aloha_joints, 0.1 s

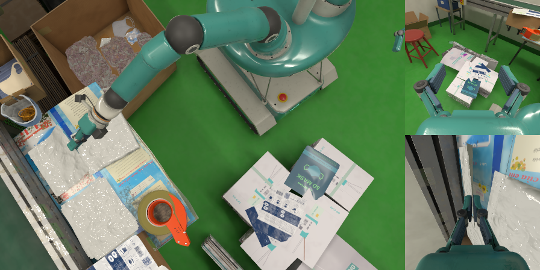R joints 98 27 88 -29 -18 -63, -7 -889 706, 0 -87 -50, 1 50 -87, 2. L joints -13 -6 142 107 29 40, 416 28 898, 59 -75 -29, -78 -62 3, 96. Torso joints 281. Camera 406 -679 1809, -17 12 -98, 60 80 -1
[-0.228, -0.108, 2.475, 1.862, 0.499, 0.690, 1.00, 1.719, 0.478, 1.540, -0.509, -0.306, -1.100, 0.02, 0.281]

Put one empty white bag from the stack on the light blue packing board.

[-0.228, -0.108, 2.475, 1.864, 0.498, 0.689, 1.00, 1.732, 0.518, 1.527, -0.504, -0.335, -1.110, 0.00, 0.281]
